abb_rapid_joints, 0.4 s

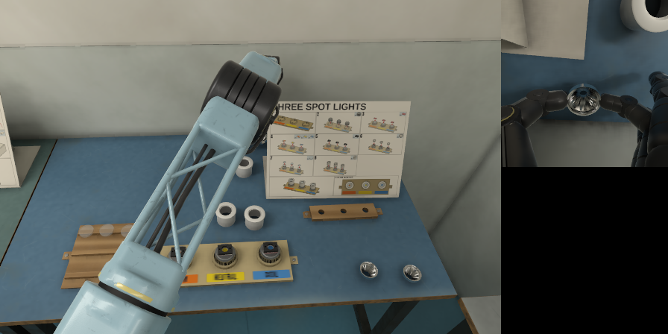R joints 29 72 21 50 -23 62 -100, 905 -323 40, 0 0 -100, 1 100 0, 40, tips 0 -34 158, 30 99 175, 0 30 160, -30 100 175. Torso joints 541. Base. Camera -16 -194 873, 69 -7 -72, -8 -100 2
MoveAbsJ [29.4,71.6,21.4,50.0,-23.3,61.6,-100.2], vmax, fine, tool0;
g_MoveTo 40.1;
Set_thumb [0.0,-33.6,157.6];
Set_index [30.3,98.6,175.3];
Set_middle [0.0,29.8,159.8];
Set_ring [-30.3,99.5,174.9];
Set_torso [541.0];
Set_base [0.0,0.0,0.0];

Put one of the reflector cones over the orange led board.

MoveAbsJ [25.5,66.2,20.9,60.3,-23.0,57.0,-93.1], vmax, fine, tool0;
g_MoveTo 25.5;
Set_thumb [0.0,-28.7,155.4];
Set_index [30.3,98.5,175.4];
Set_middle [0.0,21.6,157.3];
Set_ring [-30.3,99.2,175.0];
Set_base [-0.1,0.0,0.0];
